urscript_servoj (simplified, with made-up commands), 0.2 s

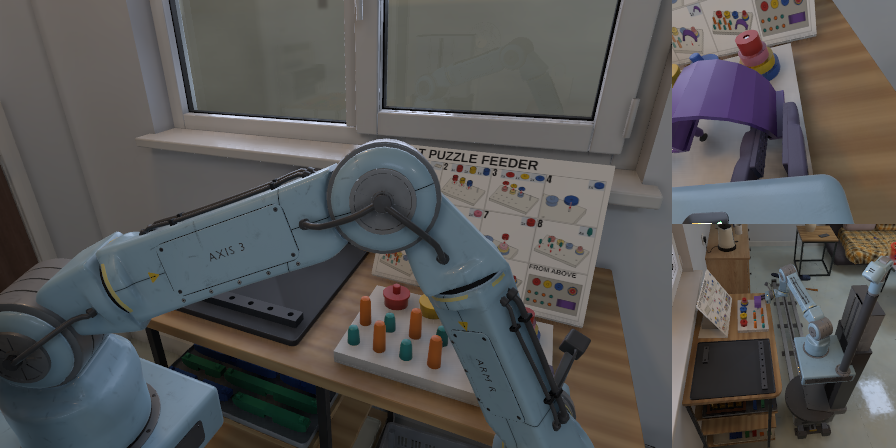R joints 65 63 -15 93 -46 -97 -122, 386 -534 57, 97 -1 -26, -1 -100 0, 14. Torso joints 493. Base. Camera -156 -474 532, 81 39 -44, 42 -91 -3
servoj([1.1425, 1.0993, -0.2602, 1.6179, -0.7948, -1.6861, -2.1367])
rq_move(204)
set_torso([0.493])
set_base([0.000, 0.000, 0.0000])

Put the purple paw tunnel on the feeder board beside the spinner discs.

servoj([1.1411, 1.1078, -0.2614, 1.6086, -0.8030, -1.6867, -2.1297])
rq_move(255)
